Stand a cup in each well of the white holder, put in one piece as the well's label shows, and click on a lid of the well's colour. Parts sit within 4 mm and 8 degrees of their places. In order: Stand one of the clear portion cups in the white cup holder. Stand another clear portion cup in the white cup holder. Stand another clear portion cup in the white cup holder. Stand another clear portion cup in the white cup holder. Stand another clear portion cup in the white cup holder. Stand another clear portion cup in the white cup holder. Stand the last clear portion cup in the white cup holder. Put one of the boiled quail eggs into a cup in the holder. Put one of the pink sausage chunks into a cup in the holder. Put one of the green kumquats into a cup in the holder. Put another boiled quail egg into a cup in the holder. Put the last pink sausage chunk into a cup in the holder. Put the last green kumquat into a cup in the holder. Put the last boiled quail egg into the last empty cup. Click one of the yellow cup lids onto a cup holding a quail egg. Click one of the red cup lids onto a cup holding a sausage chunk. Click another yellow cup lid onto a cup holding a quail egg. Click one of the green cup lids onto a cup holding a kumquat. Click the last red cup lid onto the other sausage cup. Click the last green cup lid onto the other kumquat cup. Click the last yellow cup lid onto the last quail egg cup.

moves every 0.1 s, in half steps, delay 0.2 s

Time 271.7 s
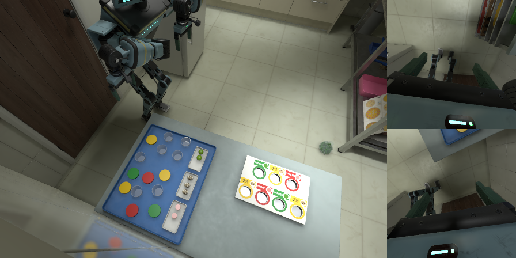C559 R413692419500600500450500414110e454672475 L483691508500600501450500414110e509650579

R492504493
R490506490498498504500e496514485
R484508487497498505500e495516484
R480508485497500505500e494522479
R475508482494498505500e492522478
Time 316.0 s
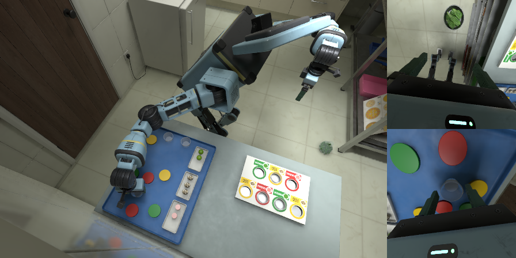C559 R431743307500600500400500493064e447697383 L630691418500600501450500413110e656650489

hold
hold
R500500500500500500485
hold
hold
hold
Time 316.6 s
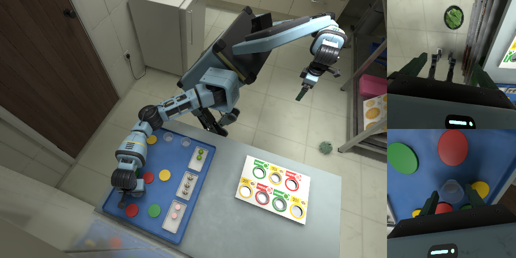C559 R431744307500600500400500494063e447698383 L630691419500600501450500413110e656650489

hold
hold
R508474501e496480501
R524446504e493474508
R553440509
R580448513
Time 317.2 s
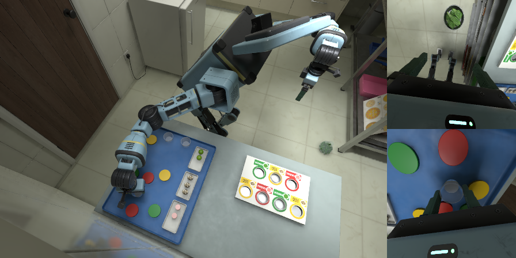C559 R432742307500600500400500494051e447696383 L630691418500600501450500413110e656650489

R595462516
R602478515
R605488516e498494501
R606494517e497482497
R607498519e502490490
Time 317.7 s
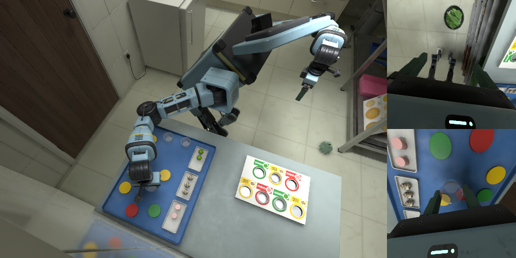C559 R453730311500600499400500494050e446695386 L630691419500600501450500413110e656650489

R608502516e506500482
R608502516
R608502516
R608500516
R608500516
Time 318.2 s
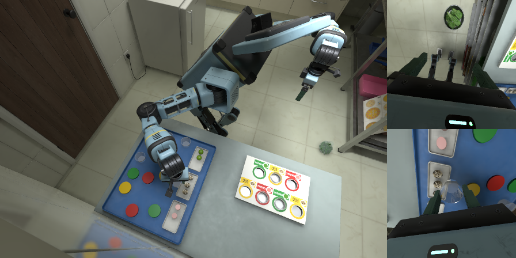C559 R482729316499600500400499494050e447693383 L630691418500600501450500413110e656650489

R606500517
R606502517
R605502516
R605500516
R606500517
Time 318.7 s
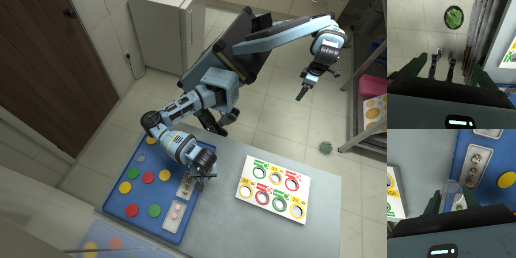C559 R511729321499600500400499494050e453692369 L630691419500600501450500413110e656650489

R606500517
R605500516
R605502516
R605502516
R605504516
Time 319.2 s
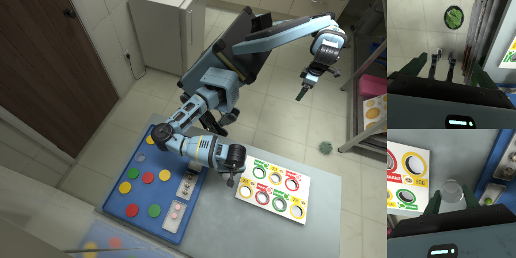C559 R537729325499600500400499494050e468689351 L630691418500600501450500413110e656650489

R605506516
R602510515
R591514514
R574518512
R545518508
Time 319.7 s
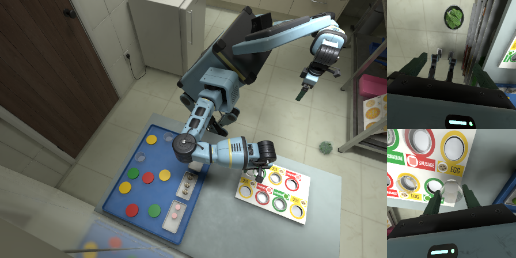C559 R569730330499600500400499494050e492682336 L630691418500600501450500413110e656650489

R520516502
R506510501
hold
hold
hold
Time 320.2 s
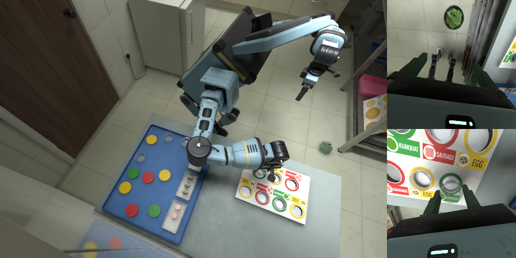C559 R580735332500600500400500494050e503681333 L630691418500600501450500413110e656650489

hold
R501516502
R503530503
R501530502
R500524500
R500516500
R500510500
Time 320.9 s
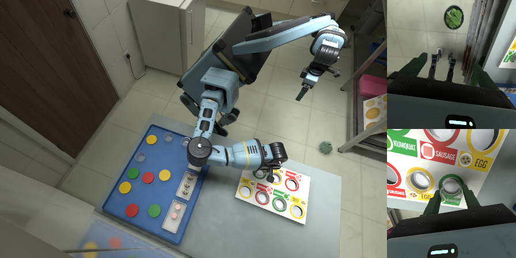C559 R581739333500600500400500494050e503681333 L630691418500600501450500413110e656650489

hold
hold
hold
R500500500500500500513
hold
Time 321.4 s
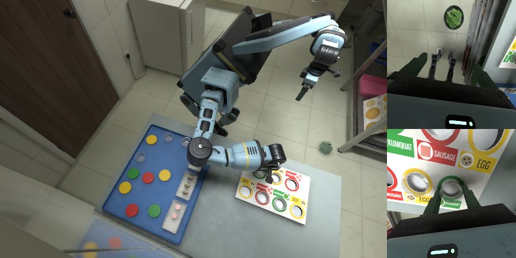C559 R581742333500600500400500494050e503682333 L630691418500600501450500413110e656650489

hold
hold
R498484501
R496456501
R473450504
